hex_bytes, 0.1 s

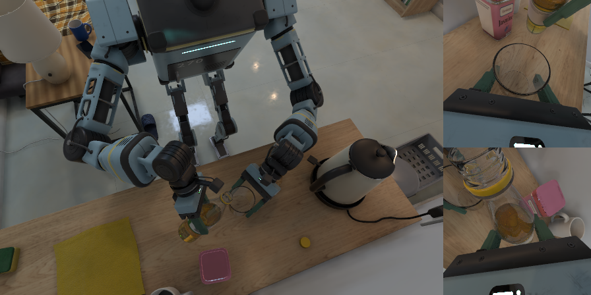R -29 669 124, 34 82 -46, -14 -44 -89, 60. L 73 748 187, -61 58 -54, -65 1 76, 75. Camera 792, 2 89 45, 100 -2 0

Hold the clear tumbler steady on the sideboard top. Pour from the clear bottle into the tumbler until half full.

7F37E28307B176A78C8B180080080080080080067C
